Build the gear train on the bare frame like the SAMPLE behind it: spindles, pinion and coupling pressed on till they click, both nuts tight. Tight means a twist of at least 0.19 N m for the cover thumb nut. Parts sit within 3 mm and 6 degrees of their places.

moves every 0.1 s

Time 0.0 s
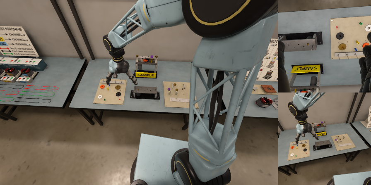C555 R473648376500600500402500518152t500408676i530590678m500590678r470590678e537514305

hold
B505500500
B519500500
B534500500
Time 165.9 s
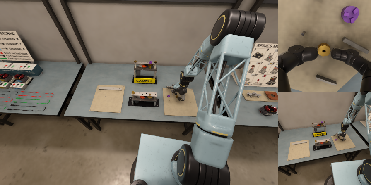C555 R591729397500600500463500593021t500477658i530623658m500521660r470622659e584554352

Rt500504500m500495500
R500500500t500503500m500495500
Rt500500499i500501499m500496498r500502498
Rt500501498i500499501m500495497r500500499
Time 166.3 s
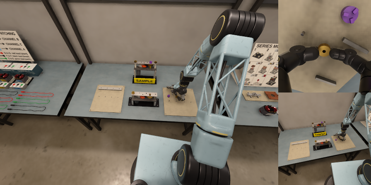C555 R591729397500600500463500593018t500478658i530623659m500518660r470622660e584554352

R500499500t500503498i500498502m500494497r500499501
R499490499i500497502r500499501
R495479498t500504498i500497502r500499500
R484470496500497500500t500505498i500497502m500494497r500499501
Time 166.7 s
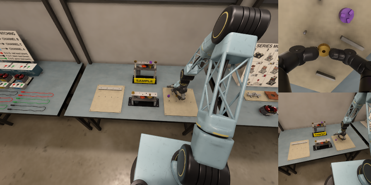C555 R589723396500600500462500593017t500477658i530619662m500518660r470618663e583550349

R472466493500493500500i500493505m500493497r500498502
R465465491499491500500t500506497i500492506m500492496r500494504
R462467490499490500500i500492506m500491496r500496503
R461468490500489501500t500507497i500492505m500490496r500496503
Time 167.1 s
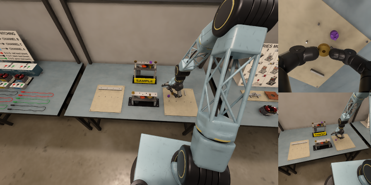C555 R574708392501600500450500586017t500478658i530611668m500518660r470614666e574538340

R460469490499488501500m500489495r500494504e478477478
R460470490499488500500t500508496i500495503r500494504e478479478
R458472490499488500500i500495503m500487494e481480478
R458472489500489501500t500509496i500494503m500486493r500495503
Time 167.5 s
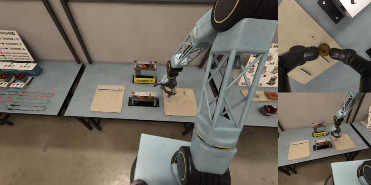C555 R558697389500600500436500577017t500478658i530605671m500518661r470609669e565528330

R458473488500489501500
R457476489499490500500t500510495i500495503m500485492r500494503
R458481490499492500500i500496502r500495503
R470494493i500495502r500494503
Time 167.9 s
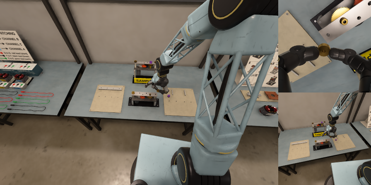C555 R540686384500600500426500567017t500478659i530599674m500518661r470603672e557521321

R484507495i500496502r500494503
R494509498
hold
R500499500500499501500i500499501r500497501
